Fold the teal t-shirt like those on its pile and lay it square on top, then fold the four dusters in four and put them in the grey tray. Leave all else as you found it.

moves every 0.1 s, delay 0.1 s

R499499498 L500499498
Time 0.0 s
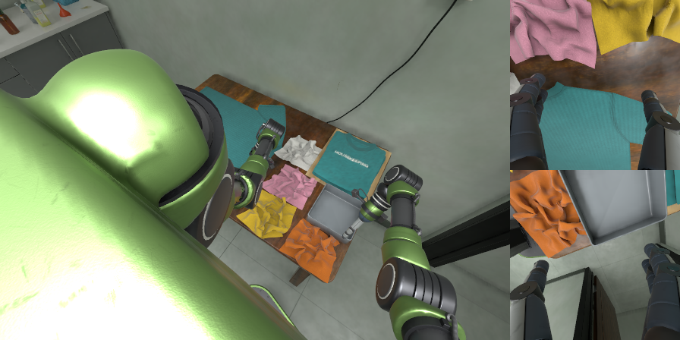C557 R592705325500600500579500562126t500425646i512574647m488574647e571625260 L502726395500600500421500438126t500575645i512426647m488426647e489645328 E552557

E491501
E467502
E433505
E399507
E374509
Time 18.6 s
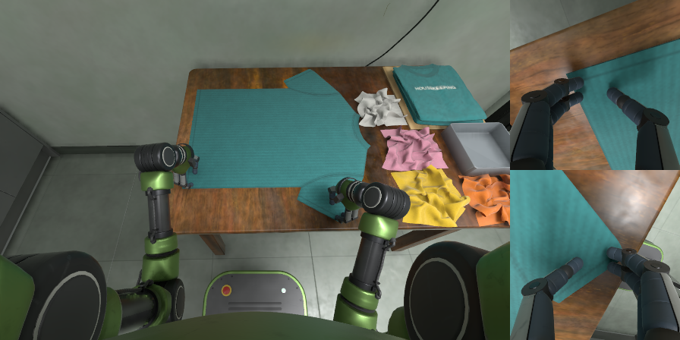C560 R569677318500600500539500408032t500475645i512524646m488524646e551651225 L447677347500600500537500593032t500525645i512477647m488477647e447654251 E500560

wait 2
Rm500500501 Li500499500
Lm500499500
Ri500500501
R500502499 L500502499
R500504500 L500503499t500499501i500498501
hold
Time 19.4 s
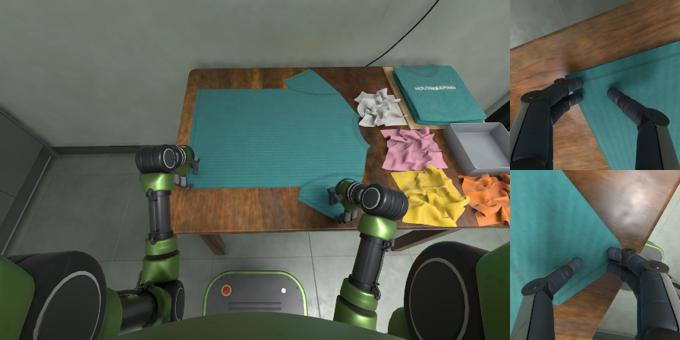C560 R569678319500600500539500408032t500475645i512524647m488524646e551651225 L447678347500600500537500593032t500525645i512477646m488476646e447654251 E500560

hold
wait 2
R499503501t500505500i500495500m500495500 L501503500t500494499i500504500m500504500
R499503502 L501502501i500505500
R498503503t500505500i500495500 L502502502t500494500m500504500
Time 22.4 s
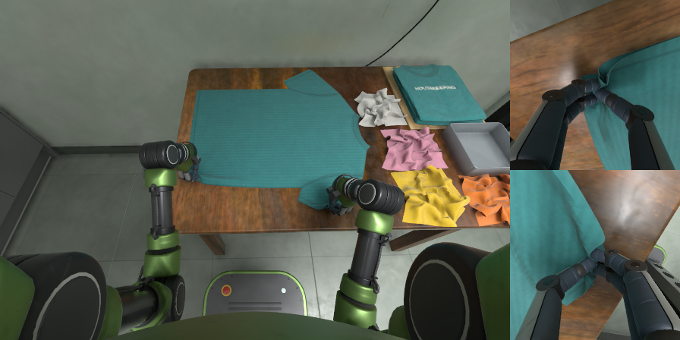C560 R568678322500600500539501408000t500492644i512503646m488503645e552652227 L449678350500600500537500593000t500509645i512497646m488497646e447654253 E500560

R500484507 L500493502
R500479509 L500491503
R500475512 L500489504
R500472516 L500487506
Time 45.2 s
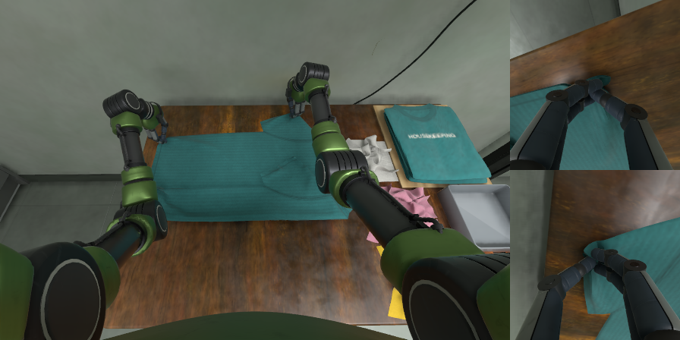C560 R540677420501600497540497408000t500492645i512503647m488505647e551622318 L412678389499600497539503592000t500501644i512501645m488496647e430642294 E500560

R500472482 L500490495
R500471479 L500490494501500500500
R501469476501499501500 L500489494
R501470474 L500490493
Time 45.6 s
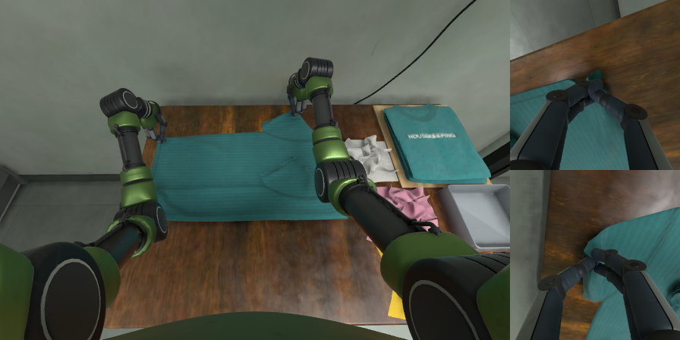C560 R539667414501600499541498409000t500492645i512503647m488505647e551626313 L411674387499600498539502592000t500501644i512501645m488496647e430641292 E500560

R501478479 L501492495
hold
R500495494
L500499499i500518489
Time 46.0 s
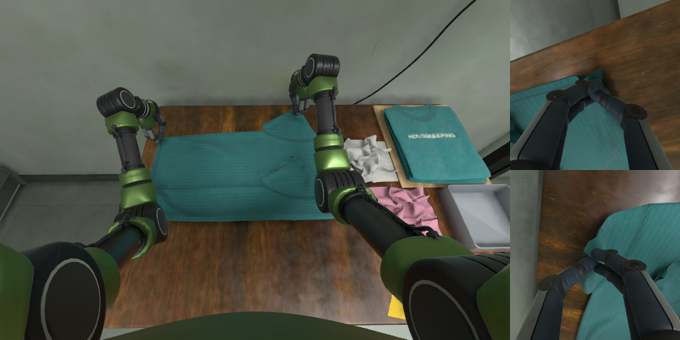C560 R539660409500600499542499409000t500492645i512503647m488505647e551629310 L411672386499600499539502592000t500500644i512502645m488496647e430641292 E500560

hold
hold
Lt500476484
hold
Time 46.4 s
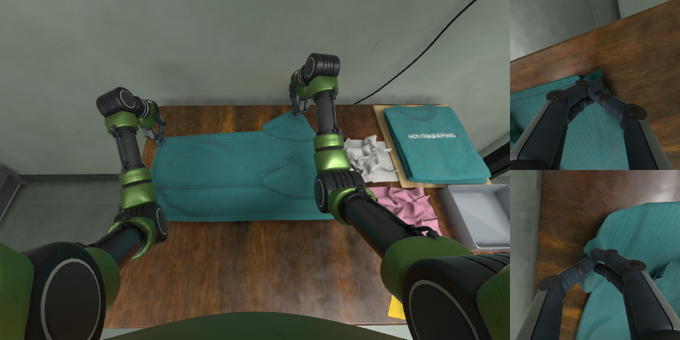C560 R539660408500600499542499409000t500492645i512503647m488505647e551629310 L411672386499600499539502592000t500500643i512502645m488496647e430641292 E500560

hold
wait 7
R501491489 L501497497501500499500
R500483479501499500500 L501496495
R500477469 L500495492502500499500
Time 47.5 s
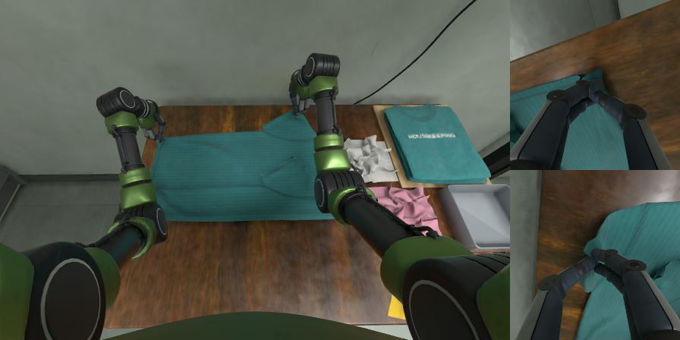C560 R539659407500600499542499409000t500492645i512503647m488505647e551630309 L411671386499600499539501592000t500499643i512502644m488499646e430642291 E500560

R500476464501498501500 L500494491
R500478461501499501500 L500495490
R501480460501499501500 L501496490501500499500
R501483459501499501500 L501496490502500499500
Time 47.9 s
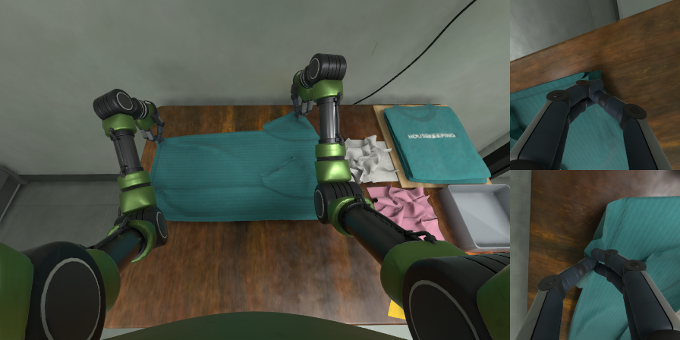C560 R539652397500600501543501410000t500492645i512503647m488505647e551636302 L411670384500600501539500592000t500499643i512502644m488499646e430643289 E500560

R500485458501498501500 L501497489
R500489457501498501500 L500497489502500500500
R500492457501498501500 L500498489
R500495456501499501500 L500499489502500499500
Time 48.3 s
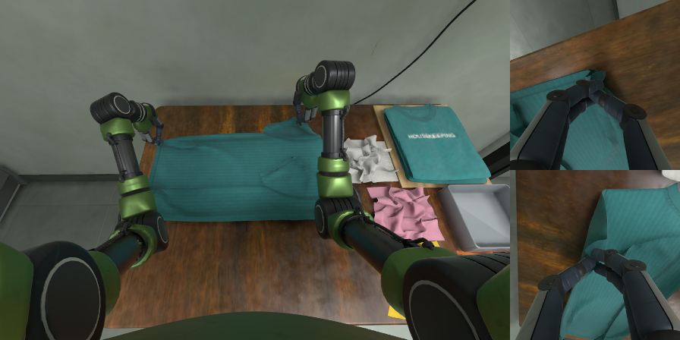C560 R539648385499600503544503410000t500492645i512503647m488505647e552640296 L411669381501600502539498592000t500499643i512502644m488499646e430644287 E500560

R500498456501499501500 L500500489
R500502456501499501500 L500501489502500499500
R501505457 L500501490
R501508458501498501500 L501501490502500499500
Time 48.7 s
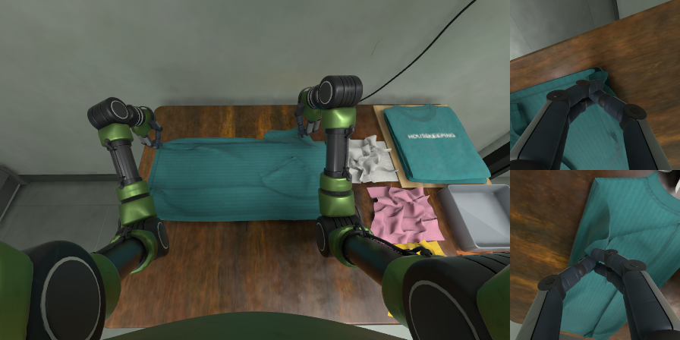C560 R538647370498600505546505411000t500492645i512503647m488505647e552647283 L411670377502600504539495592000t500499643i512502644m488499646e431646283 E500560

R501510459 L501502490
R500513460501498501500 L501503490502500499500
R500516461 L500503490
R500519463502499501500 L500503491
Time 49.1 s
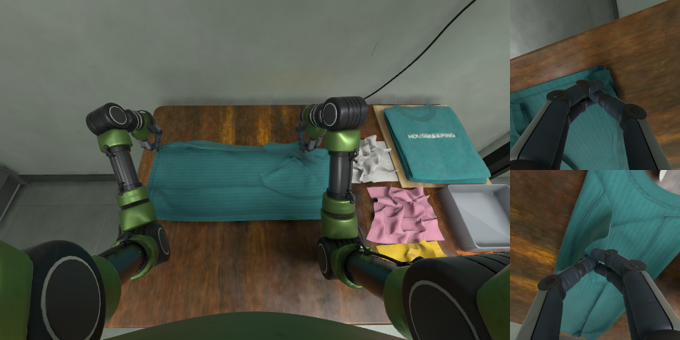C560 R539650359497600506547506412000t500492645i512503647m488505647e553650274 L411670375503600506539494592000t500499643i512502644m488499646e432647280 E500560

R500521464 L500504491501500500500
R500524467 L500504492
R500526468501499500500 L500504492502500500500
R501527471 L500505492
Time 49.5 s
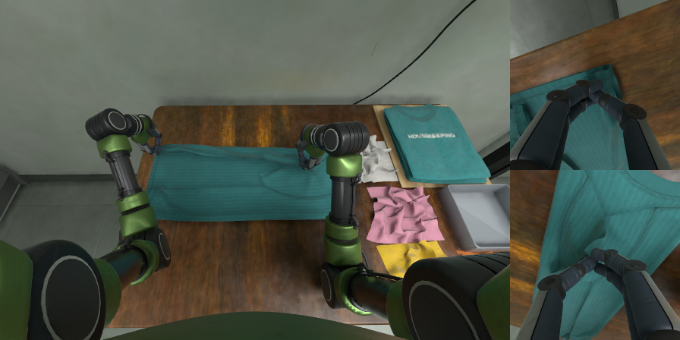C560 R538656348496600507548508412000t500492645i512503647m488505647e554653260 L411672373503600507539492592000t500499643i512502644m488499646e432648277 E500560

R501527474501499501500 L501505493
R501527478501499501500 L501505494501500499500
R501526481 L501505495
R500523485 L500505496
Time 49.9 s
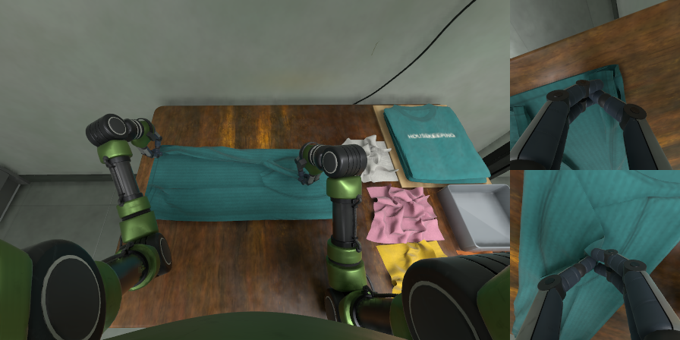C560 R538665340496600508548509413000t500492645i512503647m488505647e555654246 L411673371503600509539491592000t500499643i512502644m488499646e433649275 E500560

R500520488 L500504497
R500514492
hold
hold
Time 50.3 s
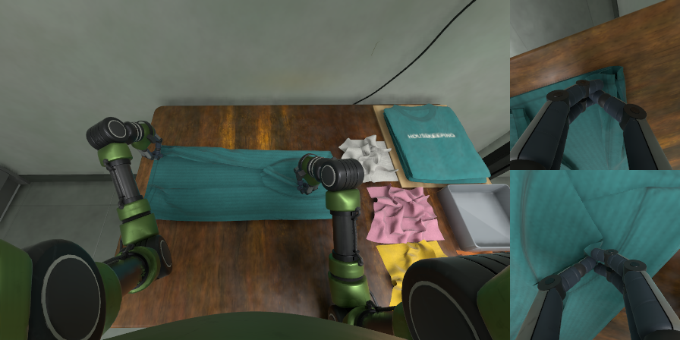C560 R538672336495600508549510413000t500493645i512503647m488505647e556654237 L411675370504600509538490592000t500499643i512502644m488499646e433650274 E500560

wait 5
R501499500
hold
hold
hold
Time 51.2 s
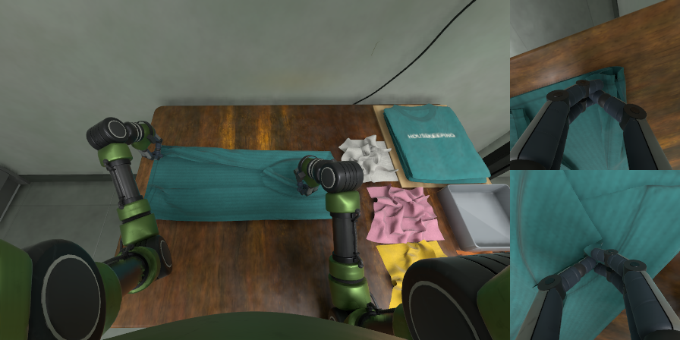C560 R539672336495600508549510413000t500493645i512503647m488505647e556654237 L411675370504600509538490592000t500499643i512502644m488499646e433650274 E500560

hold
R500500499
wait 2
L500498496
R501500498 L500496494
R501501497 L499495491
R501502497 L499495489
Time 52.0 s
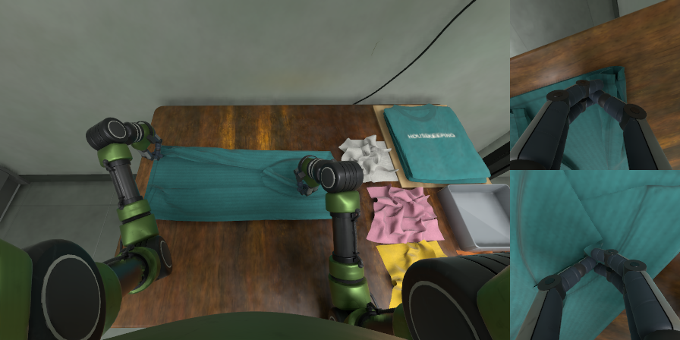C560 R538673336495600508549510413000t500493645i512503647m488505647e556654237 L411675369504600509538490592000t500499643i512502644m488499646e433650273 E500560

R500502497 L499496487
R500502497 L499498487
R500502496 L499500487
R500502496 L499502488
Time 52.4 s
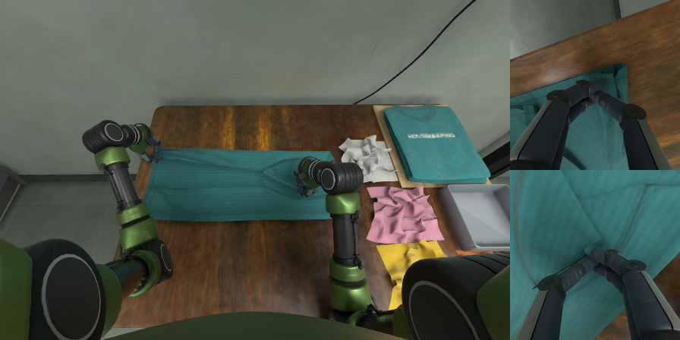C560 R539673335495600508549510413000t500493645i512503647m488505647e556654236 L411674365504600509538490592000t500499643i512502644m488499646e434651270 E500560

L500504489
R500501497 L500504490
L500503493
hold
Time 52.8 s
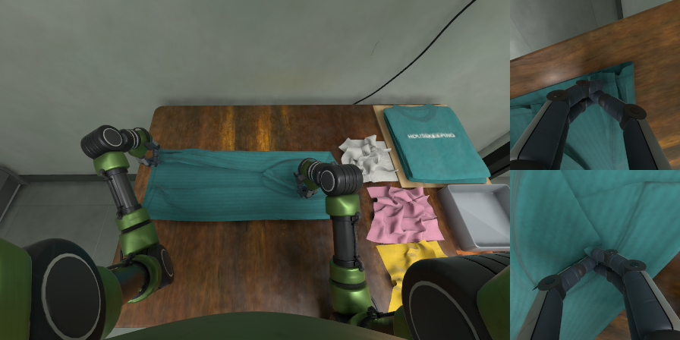C560 R538674335495600508549510413000t500493645i512503647m488505647e556654235 L411675363504600509538490592000t500499643i512502644m488499646e435651268 E500560

hold
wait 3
R501500498t500529482i500477487m500478487 L500500498t500478485i500517490m500521487
Rt500519489i500487492m500487492 Lt500488492i500507495m500511493
R501500497t500499497i500506498m500505498 L500500497t500509500i500488501m500492499
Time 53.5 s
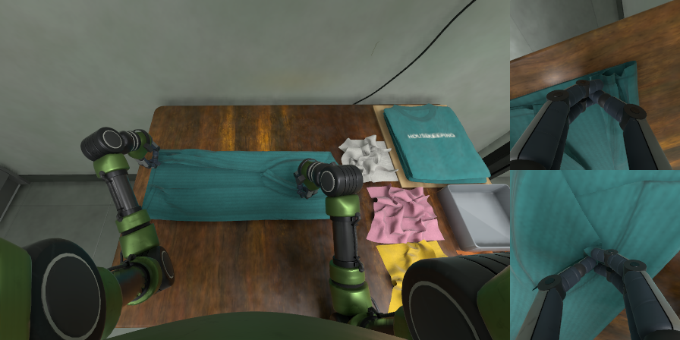C560 R539674334495600508549510413000t500492645i512503647m488505647e556653235 L410675362504600509538490592000t500499643i512502644m488499646e435652267 E500560

Rt500484500i500518500m500518500 L500500497t500522502i500482501m500482500
R500499497t500481501i500521500m500520501 L501501497t500523503i500476503m500483500
R500499497t500482502i500518501m500518501 L501501496t500522504i500480503m500483501
R500500493t500492500i500509500m500508500 L501500494i500488502
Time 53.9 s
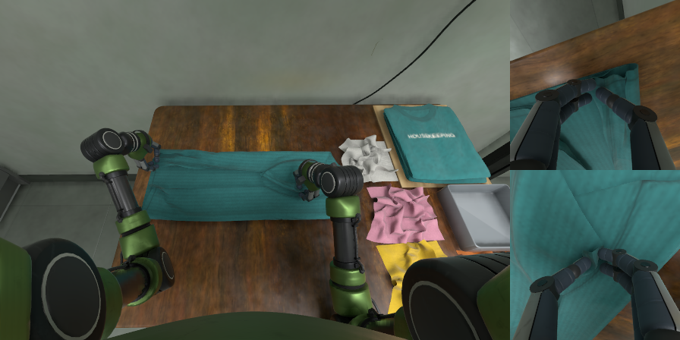C560 R539674334495600508549510413024t500479645i512519646m488520646e556653234 L410676361504600509538490592017t500518645i512484646m488484646e435652266 E500560

R500500489499499499500t500498500i500502500m500502500 L501500492499501501500
R499500483498499499500t500501500m500499500 L501500488497501502500i500497500
R498500478497498498500 L501500485495502502500
R498500474496498498500 L501499482495502503500
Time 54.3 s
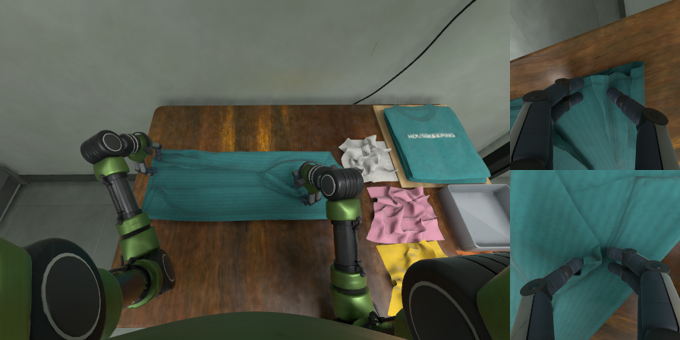C560 R538674330496600507549508413033t500474645i512524646m488525646e556653231 L411676358503600507539492592032t500525646i512477647m488476646e436652265 E500560

R498500472495498497500 L501499480495503502500
R498500472495497497500 L501499480495503502500
R497500474496497498500 L501499480496503501500
R497500479497496498500 L501498482498503501500
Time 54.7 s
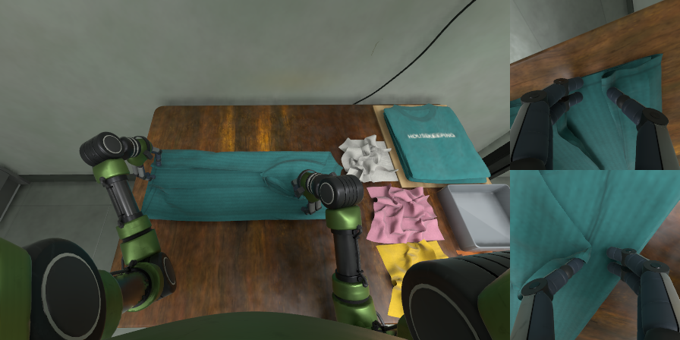C560 R538674323499600503551503414032t500475645i512524646m488524646e557652227 L411676353501600502542498591032t500525646i512476646m488476646e437653263 E500560

R497499484498496499500 L501496484499503501500
R497496489499495499500 L501492485500503501500
R496493492500494500500 L501489486500503500500
R496487494500493500500 L500485486500503500500
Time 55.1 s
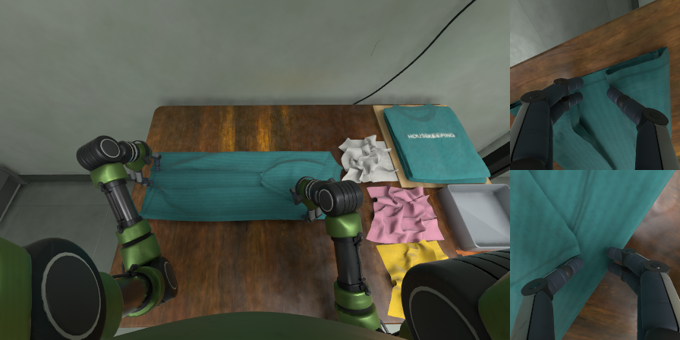C560 R537674317500600500555500417032t500475645i512524646m488524646e558651223 L411675348500600500545500589032t500525646i512476646m488476646e438653261 E500560

R496482495500493500500 L500481487500504500500
R496476496500492500500 L500478489500504500500
R495472496500491500500 L500476490500504500500
R495471497499491500500 L500475492499503500500
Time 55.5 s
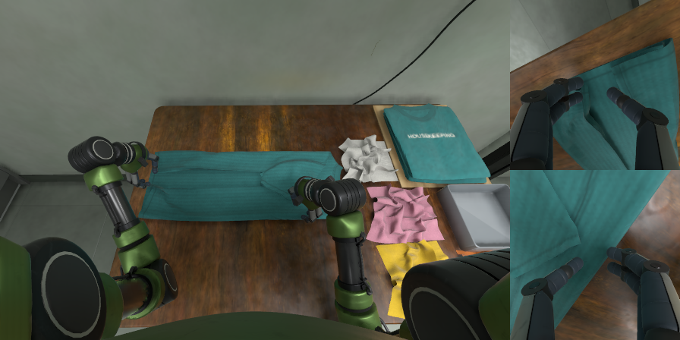C560 R535669316500600501561500421032t500475645i512524646m488524646e558652225 L411670344500600501548500588032t500525646i512476646m488476646e438653260 E500560

R496471498500492500500 L500476493499503500500
R497476499499493500500 L500480495
R497480499500494500500 L500483496500502500500
hold
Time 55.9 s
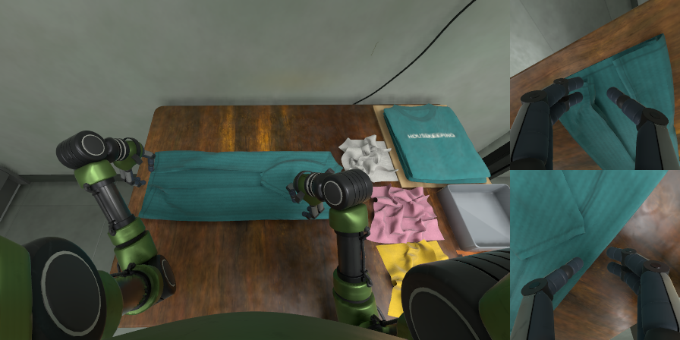C560 R534660315500600500569500428032t500475645i512524646m488524646e557653233 L411662342500600500551500586032t500525646i512476646m488476646e436653263 E500560

R499493499
hold
hold
hold
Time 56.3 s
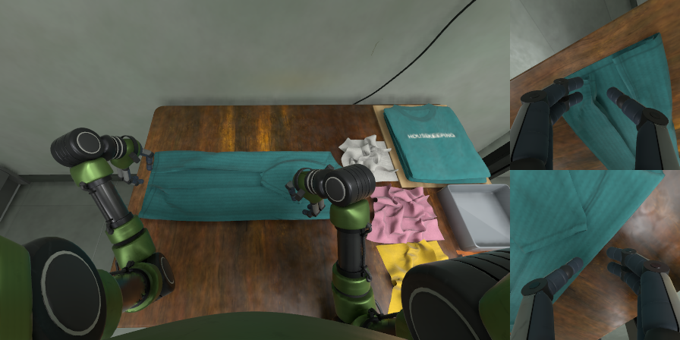C560 R533658315500600500571500429032t500475645i512524646m488524646e557653234 L411660342500600500552500585032t500525646i512476646m488476646e436652263 E500560

L501499499
hold
R500497499 L501496499
R500490499e500491502 L500490499e500491501
R500481499e499483502 L500481499e499482501
R501474500e499475502 L500474499e499475501
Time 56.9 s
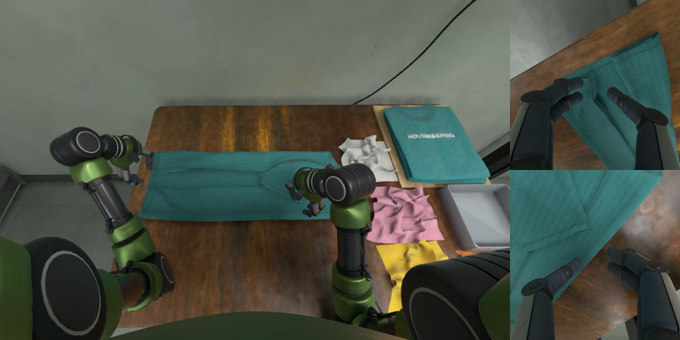C560 R533655315500600500571500429032t500475645i512524646m488524646e557652235 L411658342500600500552500585032t500525646i512476646m488476646e435651264 E500560

R501473499e500472500 L500473499e500472500
R501478499e500476499 L500477499e500476499
Re500484498 Le500484499
hold
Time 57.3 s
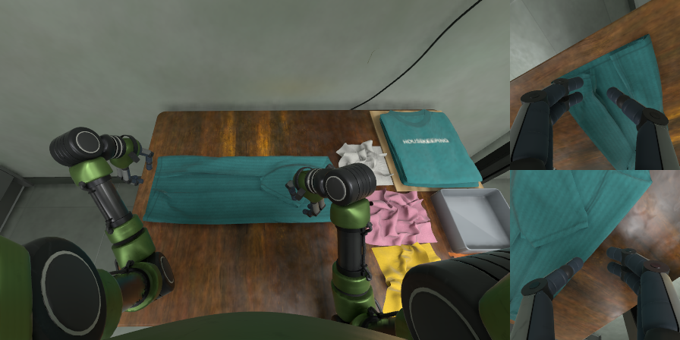C560 R533659315500600500571500430032t500475645i512524646m488524646e556657235 L410662341500600500551500586032t500525646i512476646m488476646e435655263 E500560

hold
hold
hold
B500499506
L501499499 B499498520
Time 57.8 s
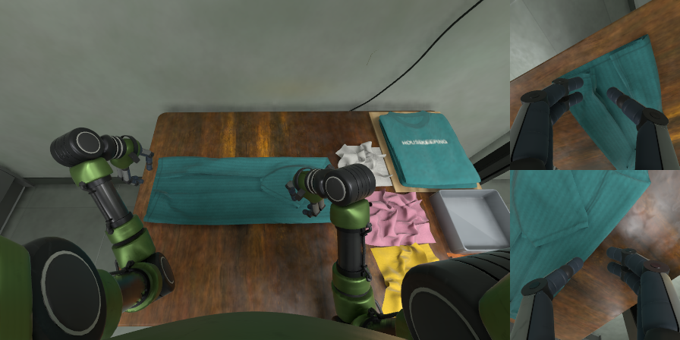C560 R536659316500600500572500430032t500475645i512524646m488524646e561654235 L413661341500600500551500586032t500525646i512476646m488476646e439653263 E500560

B499496537
B498495553
B498494563
B497493569
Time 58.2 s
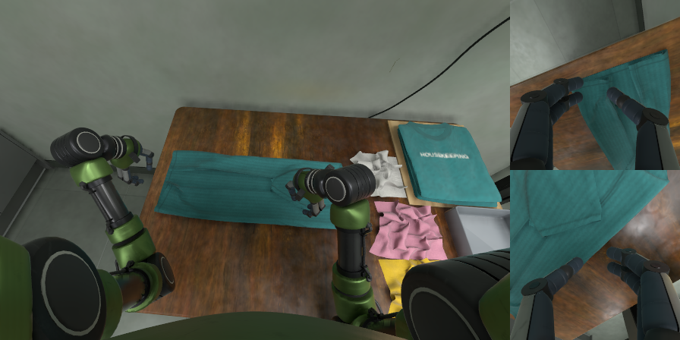C560 R531656316500600500572500430032t500475645i512524646m488524646e555652234 L408658341500600500551500586032t500525646i512476646m488476646e434651265 E500560

B497493568
B497494563
B498495551
B499496536
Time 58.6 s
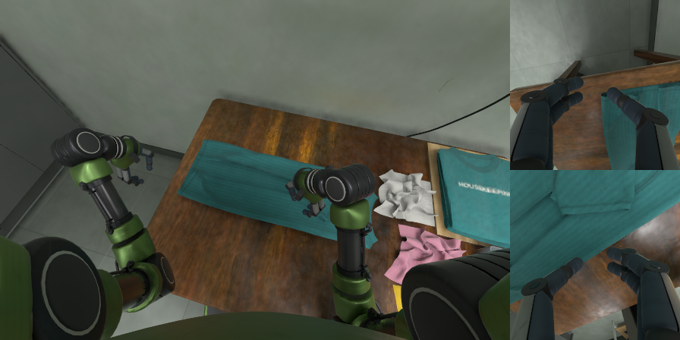C561 R534659312500600500572500431032t500475645i512524646m488524646e559655231 L411661336500600500550500587032t500525646i512476646m488476646e438654260 E500560

B500498517
hold
hold
hold
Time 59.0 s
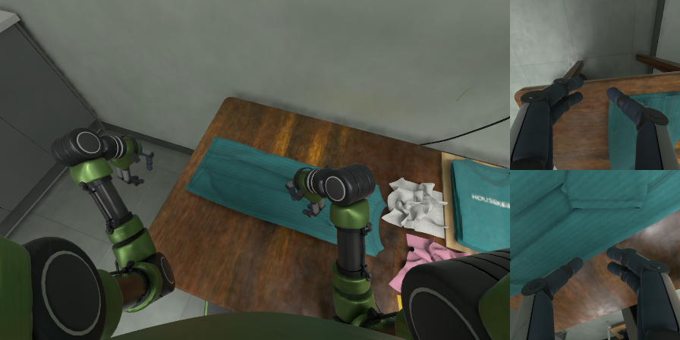C561 R535659312500600500571500430032t500475645i512524646m488524646e559655231 L413662338500600500552500586032t500525646i512476646m488476646e438654260 E500560

hold
R497500504t500496500i500504500m500504500 L502500499500501500500t500504500i500496500m500496500
R492500509500499500500 L505501500500503500500
R487500516500498500500 L508503500500505500500
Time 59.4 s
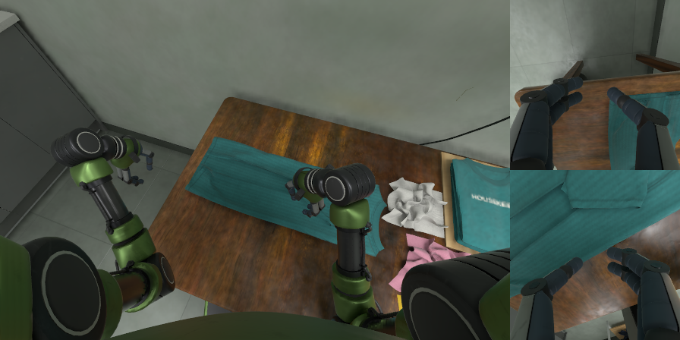C561 R535659313500600500571500430037t500472645i512526646m488527646e559655233 L413662338500600500552500585037t500528646i512474647m488474646e438654260 E500560

R483500520500497500500 L510504500500507500500
R479500525500496500500 L512505500500509500500
R476500529500496500500 L514506500500510500500
R472501534500496500500 L516506501500511500500
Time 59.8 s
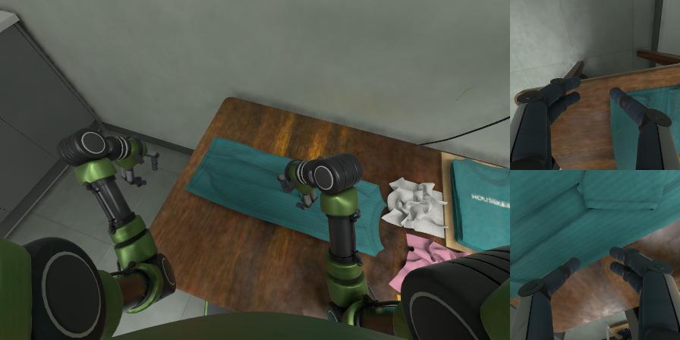C561 R529660320501600500574499433040t500471645i512528646m488528646e558656242 L416663338500600500559500580040t500529646i512472647m488472646e439654259 E500560

R469502538500496501500 L517507501500512500500
R467503540501495501500 L518508501500513500500
R466503540501495501500 L519508501500514500500
R466503540501495501500 L519508500500514499500
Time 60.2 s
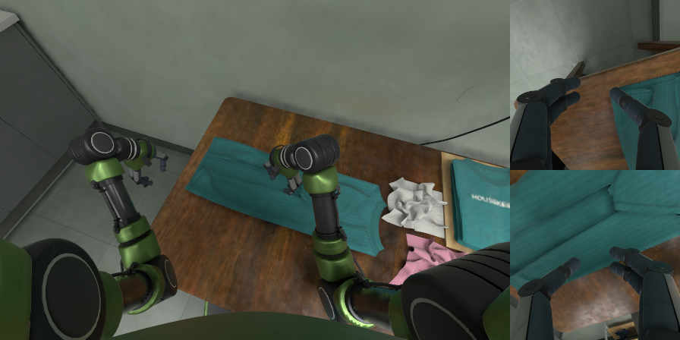C561 R518661332500600500577500436040t500471645i512528646m488528646e554655255 L422666338499600500570501572040t500529646i512472647m488472646e440654258 E500560

R466504540501495500500 L519508501500514499500
R466504540500495500500 L519508500500514500500
R466505540500495500500 L519508501500513500500
R466505539500495501500 L519508500500514500500
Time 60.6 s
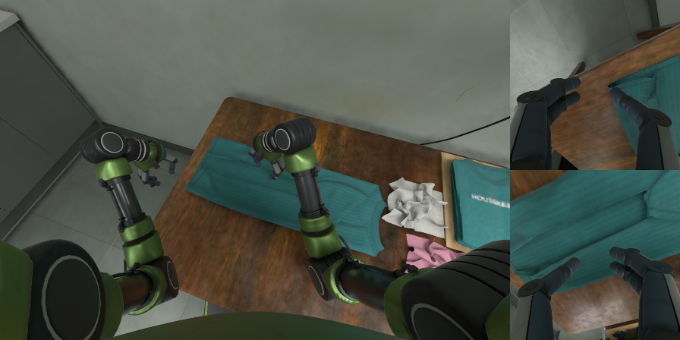C561 R508662345501600499580499440040t500471645i512528646m488528646e548652267 L428669339500600500580500560040t500529646i512472647m488472646e441655258 E500560

R467506539501495501500 L519508501500513499500
R467506539501495501500 L519508501500514499500
R467507539501495501500 L519508501500513500500
R467508539501495501500 L519508501500514500500
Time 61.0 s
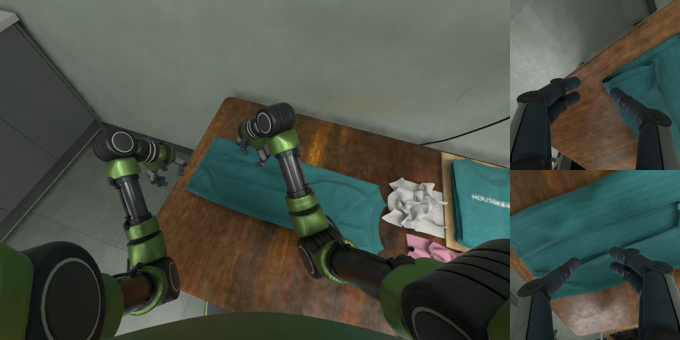C561 R498664356500600499583499444040t500471645i512528646m488528646e544649275 L433671339500600500587500549040t500529646i512472647m488472646e442655258 E500560

R467510538501495500500 L519508500500514500500
R467512538501495500500 L519508500500514500500
R467514538501495500500 L519508501501513500500
R467516537501495501500 L519508501500513500500
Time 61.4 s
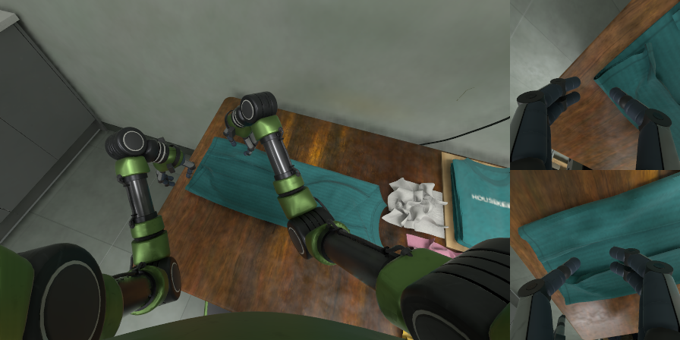C561 R488668369501600500586499449040t500471645i512528646m488528646e538644285 L439674340500600500593500536040t500529646i512472647m488472646e443655258 E500560

R467517536501495501500 L519508501500513499500
R469518534501495501500 L518508500500513499500
R472517532501496501500 L517507500500512499500
R476515528501496500500 L515506500500511500500
